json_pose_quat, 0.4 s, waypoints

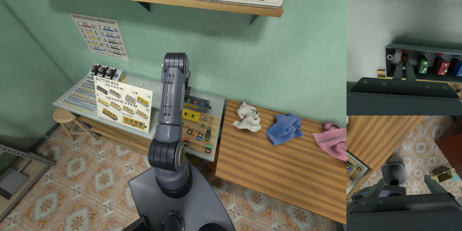R 375 -241 1176, 0 0 -100, 0 -100 0, 110. L 401 604 827, 0 0 -100, 64 -77 0, 8. Base. Head 60 55. Camera 8 62 1557, 29 49 -82, 86 -50 0
{"right": {"position": [0.375, -0.241, 1.176], "rotation": [0.000, -1.000, 0.001, 0.000], "gripper": 0.110}, "left": {"position": [0.401, 0.604, 0.827], "rotation": [0.001, -0.940, -0.341, 0.000], "gripper": 0.008}, "base": [0.000, 0.000, 0.000], "head": [1.043, 0.964]}

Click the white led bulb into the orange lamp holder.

{"right": {"rotation": [0.000, -1.000, 0.001, 0.001]}, "left": {"position": [0.400, 0.602, 0.810], "gripper": 0.000}}
